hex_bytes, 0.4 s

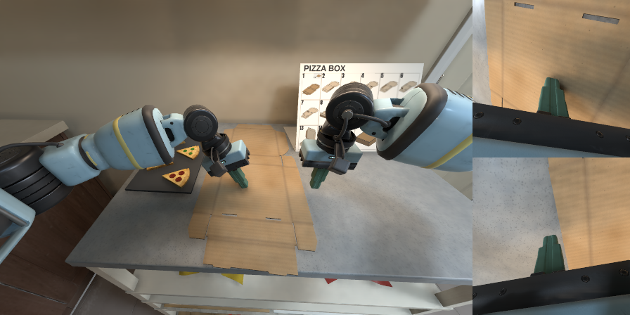R 209 322 290, 1 100 0, -99 1 10, 0. L 20 345 312, 48 88 -5, -87 48 10, 0. Base. Head 3 39. Camera 363, 0 63 78, 100 0 0

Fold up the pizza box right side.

7FC7FD941800800800FFF7FC85688A8118107F9FFE800800800800800
